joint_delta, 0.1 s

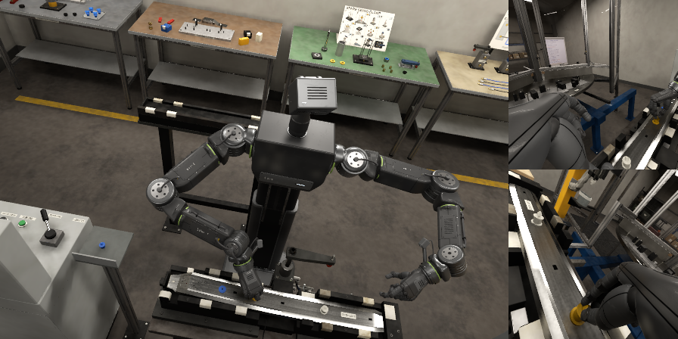R joints 68 43 -86 116 45 -51 50, 481 -34 167, 0 15 -99, 81 58 9, 1, tips 12 32 105, 20 46 106, 5 44 106, -8 36 48, -18 35 44. L joints 57 88 -55 100 141 -57 -18, 458 330 342, -14 -64 -76, -90 40 -17, 41, tips 13 -3 98, 13 -76 99, 5 -37 62, -8 -33 55, -18 -33 50. Torso joints 939. Base. Camera 978 -84 1287, -68 -3 -73, -16 98 11

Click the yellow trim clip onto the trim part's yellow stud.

R499500500498499502500502t500499500i500501500m500501500r500499500l501500500 L500500500500500500499499t500500500i501500500m500500500r500500499l500500500 B500500500
